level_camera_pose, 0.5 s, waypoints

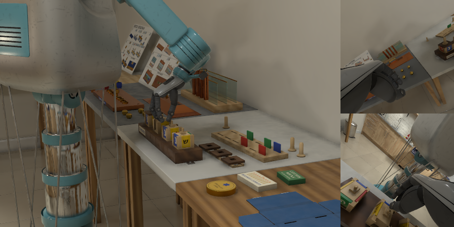R -30 444 1791, -4 100 -5, -96 -5 -28, 9, tips 15 35 125, 21 58 126, 4 60 126. L -373 336 2196, 12 99 -9, -85 5 -52, 12, tips 15 -33 124, 21 -60 126, 4 -61 125. Base. Camera 553, -1 23 97, 100 3 0
R492611698496600495404495472009t500500500i500500500m500500500 L407584799512599491415505448012t500500500i500500500m500500500 B500500500

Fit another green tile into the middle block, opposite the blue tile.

R502606699495600498401495515016t501497499i500504499m500503499 Lt500501500i500499500
